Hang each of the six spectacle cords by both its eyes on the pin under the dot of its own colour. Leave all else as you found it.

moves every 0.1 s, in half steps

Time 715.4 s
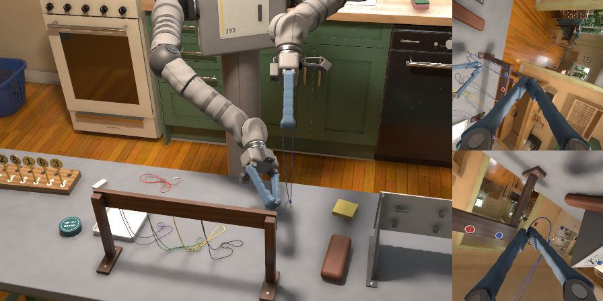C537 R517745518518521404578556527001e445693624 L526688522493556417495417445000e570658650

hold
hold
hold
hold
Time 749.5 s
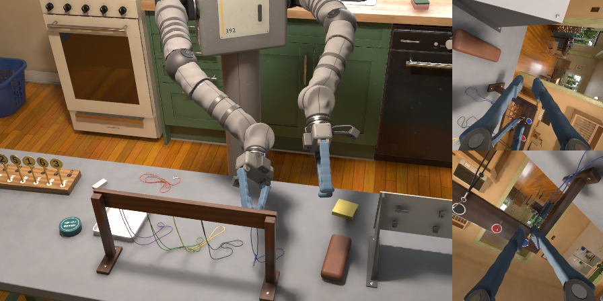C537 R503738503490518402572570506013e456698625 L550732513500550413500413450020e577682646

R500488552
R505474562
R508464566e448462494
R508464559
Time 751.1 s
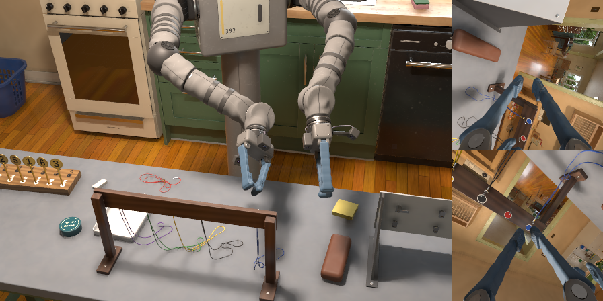C537 R504731518490518402572570505013e444691623 L550732513500550413500413450020e577682646

hold
hold
hold
hold
hold
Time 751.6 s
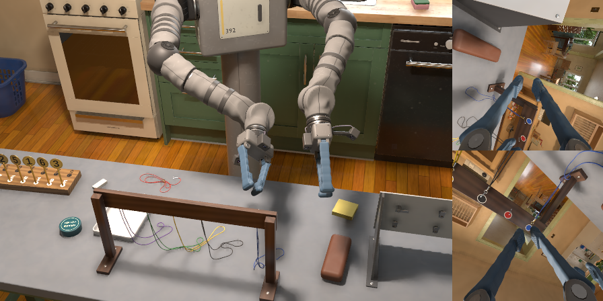C537 R504731518490518402572570505013e444691623 L550732513500550413500413450020e577682646

R491506511502502490487 L495506513503500499500e506484502
R478512528507506479500 L486514529506502500500
R455522553513512458500 L475526557511504500500
R437530574516518440500 L465536581517508501500
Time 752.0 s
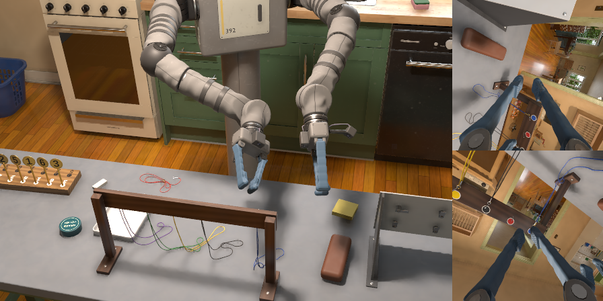C537 R501733522490522403579562506013e439691624 L548734517500552415500415448020e579679647

R422536591520526426500 L456546601520510499500
R413540601520532420500 L452550612522510498500e549458518
R409542605522538416500e384534530 L450554618524510499500e539462516
R408544607522542416500e390534537 L449554620524510499500e531464515
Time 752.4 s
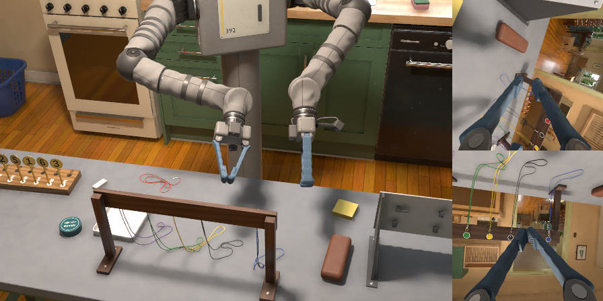C537 R486740539488539409598517494000e420696627 L539743536495562422496422438020e587673650

R410544610523546417500e395532541 L448556621527512498500
R410544610523548418500e399532547 L448556621527512498500
R408544609522554420500e403530551 L448556621525512497500
R408544609520556424500e406526554 L451554620525510497500
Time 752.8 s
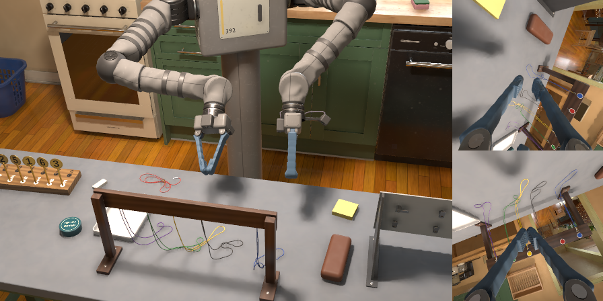C537 R471747557487556418591474468000e403701634 L531752555491572431491430429020e591668652

R410544610521560427500e412520557 L451556620526510495500
R409544612523564429500e412512561 L451556620526510495500
R409544612523568429500e415506565 L448556621526512495500
R409544612524570432500 L449554620526512495500
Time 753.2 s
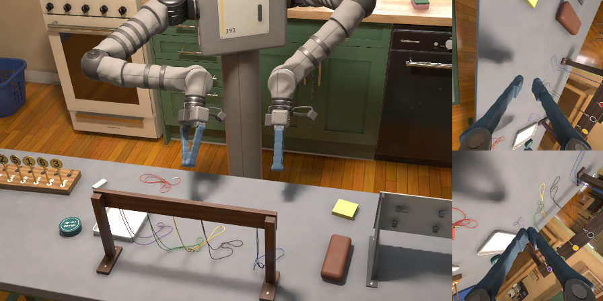C537 R457754575487570430558448437000e388704644 L523761575489580442485441421020e591666652

R409544612522572436500 L450552616524512495500
R409544612523574438500 L453548608524510495500
R412544609523576444500 L463540591519508497500
R417540602521572448500 L473530567514506497500
